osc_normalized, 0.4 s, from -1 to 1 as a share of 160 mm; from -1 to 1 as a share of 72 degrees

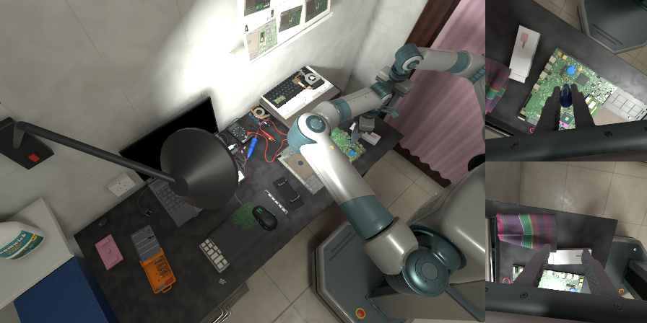R 497 -347 147, 0 0 -100, -100 1 0, 60. L 472 -160 115, 0 0 -100, -62 78 0, 19. Base. Camera 252 577 1131, 39 -27 -88, -65 -76 -5

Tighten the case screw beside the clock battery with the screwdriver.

[0.000, 0.000, 0.000, 0.000, 0.000, 0.000, 0.06, 0.016, -0.005, 0.000, -0.001, 0.000, 0.678, 1.00, 0.000, 0.000, 0.000]
